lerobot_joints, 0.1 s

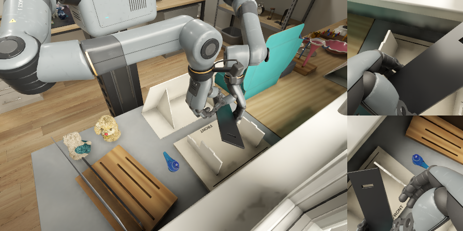R joints 61 41 -63 108 73 -85 172, 536 20 278, 10 71 -70, -8 -70 -71, 28, tips 16 24 123, 26 69 124, 6 69 125, -15 69 121. L joints 51 56 -67 91 -116 61 -86, 530 115 154, -21 -49 -85, -70 -53 48, 65, tips 17 -3 124, 28 -91 126, 6 -78 124, -16 -84 121. Torso joints 793. Base. Camera 755 -336 665, -51 45 -73, 66 75 0
{"right_j1.pos": 60.9, "right_j2.pos": 41.4, "right_j3.pos": -63.5, "right_j4.pos": 108.4, "right_j5.pos": 73.2, "right_j6.pos": -84.9, "right_j7.pos": 172.2, "right_grip.pos": 29, "right_thumb_x.pos": 16.5, "right_thumb_y.pos": 24.3, "right_thumb_z.pos": 123.4, "right_index_x.pos": 25.5, "right_index_y.pos": 69.1, "right_index_z.pos": 124.2, "right_middle_x.pos": 5.6, "right_middle_y.pos": 68.9, "right_middle_z.pos": 124.7, "right_ring_x.pos": -14.6, "right_ring_y.pos": 69.3, "right_ring_z.pos": 120.7, "left_j1.pos": 50.8, "left_j2.pos": 56.5, "left_j3.pos": -67.3, "left_j4.pos": 91.4, "left_j5.pos": -115.7, "left_j6.pos": 61.4, "left_j7.pos": -86.5, "left_grip.pos": 67, "left_thumb_x.pos": 16.7, "left_thumb_y.pos": -3.3, "left_thumb_z.pos": 123.8, "left_index_x.pos": 27.6, "left_index_y.pos": -90.8, "left_index_z.pos": 125.6, "left_middle_x.pos": 5.6, "left_middle_y.pos": -78.1, "left_middle_z.pos": 124.1, "left_ring_x.pos": -15.9, "left_ring_y.pos": -83.6, "left_ring_z.pos": 121.1, "t1.pos": 793.3, "forward.pos": 0.0, "left.pos": 0.0, "turn_left.pos": 0.0}

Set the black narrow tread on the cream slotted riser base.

{"right_j1.pos": 60.8, "right_j2.pos": 40.8, "right_j3.pos": -62.5, "right_j4.pos": 108.1, "right_j5.pos": 73.3, "right_j6.pos": -85.9, "right_j7.pos": 172.1, "right_grip.pos": 30, "right_thumb_x.pos": 16.6, "right_thumb_y.pos": 24.1, "right_thumb_z.pos": 123.4, "right_index_x.pos": 25.2, "right_index_y.pos": 69.0, "right_index_z.pos": 124.3, "right_middle_x.pos": 5.6, "right_middle_y.pos": 69.5, "right_middle_z.pos": 124.6, "right_ring_x.pos": -14.6, "right_ring_y.pos": 69.7, "right_ring_z.pos": 120.7, "left_j1.pos": 52.0, "left_j2.pos": 56.4, "left_j3.pos": -68.5, "left_j4.pos": 92.2, "left_j5.pos": -118.6, "left_j6.pos": 59.8, "left_j7.pos": -91.6, "left_grip.pos": 52, "left_thumb_x.pos": 17.7, "left_thumb_y.pos": -27.0, "left_thumb_z.pos": 122.9, "left_index_x.pos": 26.7, "left_index_y.pos": -81.4, "left_index_z.pos": 126.4, "left_middle_x.pos": 5.6, "left_middle_y.pos": -69.9, "left_middle_z.pos": 122.8, "left_ring_x.pos": -15.9, "left_ring_y.pos": -80.3, "left_ring_z.pos": 121.1, "t1.pos": 793.0, "forward.pos": 0.0, "left.pos": 0.0, "turn_left.pos": 0.0}
